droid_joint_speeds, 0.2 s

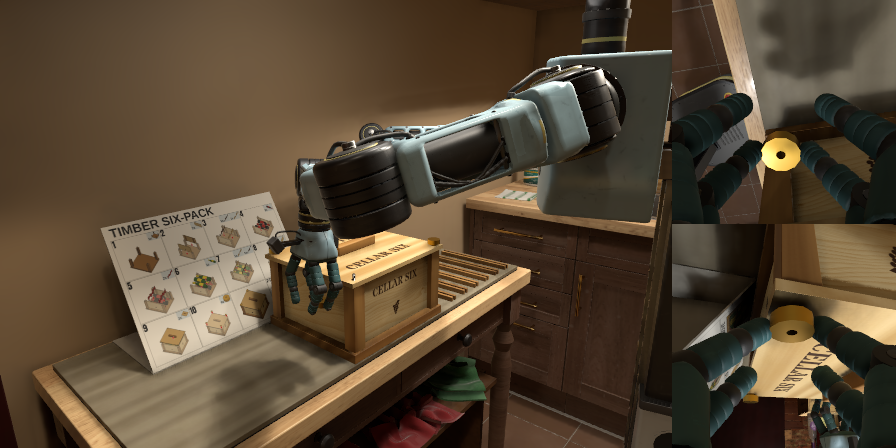R joints 65 35 -63 62 -82 78 19, 587 -158 209, 0 56 -83, -100 0 0, 21, tips 19 -14 131, 19 23 133, -19 27 131, -19 -27 131. L joints 69 51 -83 104 -110 86 30, 468 222 162, 4 8 -100, 91 -41 1, 37, tips 19 27 131, 19 -27 131, -19 -22 133, -19 18 132. Torso joints 861. Base. Camera 16 906 533, 48 -83 -27, -87 -49 -3

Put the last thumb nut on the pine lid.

[0.00, 0.00, 0.00, 0.00, 0.00, 0.00, 0.00, 0.95, 0.000, 0.000, 0.000, 0.000, 0.000, 0.000, 0.000, 0.000, 0.000, 0.000, 0.000, 0.000, 0.04, 0.00, 0.22, 0.21, 0.19, 0.33, 1.47, 0.66, 0.000, 0.000, 0.000, 0.000, 0.000, 0.000, 0.000, 0.000, 0.000, 0.000, 0.000, 0.000, 0.000, 0.000, 0.000, 0.00]
